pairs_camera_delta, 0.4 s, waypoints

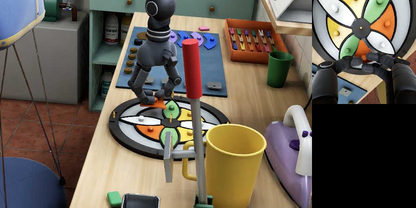R -7 -14 1405, -7 88 47, -88 17 -45, 3, tips 0 -16 159, 15 15 162, -15 5 158. Base. Camera 1522, 7 -89 -46

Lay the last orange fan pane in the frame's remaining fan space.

position x=-3 y=+18 z=+7 rotation rx=-0.2 ry=-1.2 rz=-0.4 grip=-3 thumb thumb_x=+0 thumb_y=+5 thumb_z=-4 index index_x=+0 index_y=-9 index_z=-5 middle middle_x=+0 middle_y=+1 middle_z=+0 | base forward=+0 left=+0 turn_left=-0.1
